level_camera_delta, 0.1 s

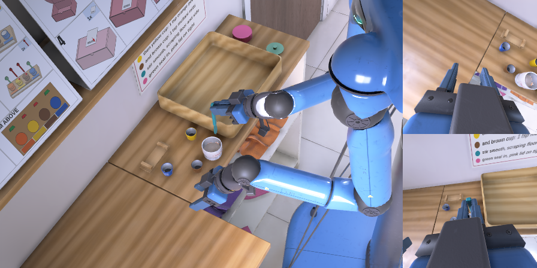R -83 1352 1125, -79 47 40, 45 0 89, 11. L -147 1436 873, -63 76 14, 22 0 98, 54. Base. Camera 1554, -8 79 60, 100 10 0

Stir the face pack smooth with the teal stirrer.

R500500500500500500489 L500500500 B500500500
